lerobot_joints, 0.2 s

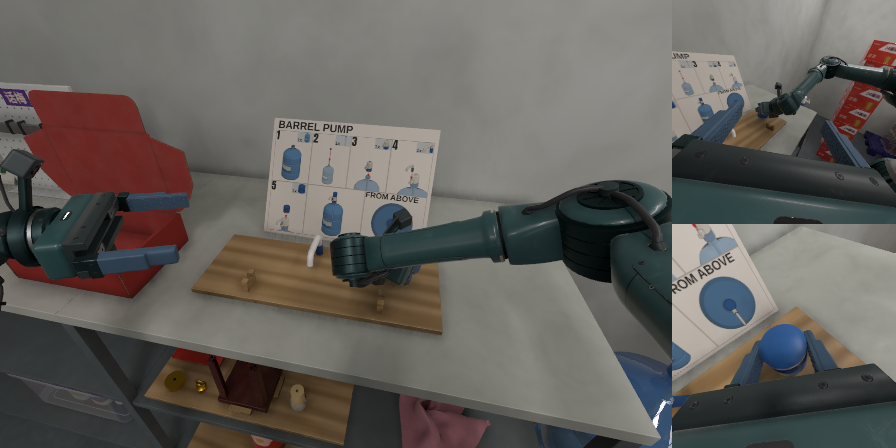R joints 88 18 -114 85 -139 93 123, 594 -189 919, 57 -59 -57, -72 -69 0, 55. L joints 28 26 6 104 -73 84 -47, 465 165 1121, 17 -98 -7, -99 -17 -1, 110. Torso joints 406. Base. Camera 117 -8 1352, 82 -8 -57, -10 -100 0
{"right_j1.pos": 88.1, "right_j2.pos": 18.3, "right_j3.pos": -113.9, "right_j4.pos": 84.6, "right_j5.pos": -138.7, "right_j6.pos": 92.8, "right_j7.pos": 123.2, "right_grip.pos": 50, "left_j1.pos": 27.9, "left_j2.pos": 25.9, "left_j3.pos": 5.7, "left_j4.pos": 104.0, "left_j5.pos": -73.3, "left_j6.pos": 84.4, "left_j7.pos": -47.0, "left_grip.pos": 100, "t1.pos": 406.2, "forward.pos": 0.0, "left.pos": 0.0, "turn_left.pos": 0.0}

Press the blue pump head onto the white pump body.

{"right_j1.pos": 91.2, "right_j2.pos": 21.9, "right_j3.pos": -113.9, "right_j4.pos": 87.9, "right_j5.pos": -135.9, "right_j6.pos": 95.4, "right_j7.pos": 122.6, "right_grip.pos": 41, "left_j1.pos": 27.8, "left_j2.pos": 25.9, "left_j3.pos": 5.7, "left_j4.pos": 104.0, "left_j5.pos": -73.3, "left_j6.pos": 84.4, "left_j7.pos": -47.1, "left_grip.pos": 100, "t1.pos": 406.7, "forward.pos": -0.1, "left.pos": 0.1, "turn_left.pos": 0.0}
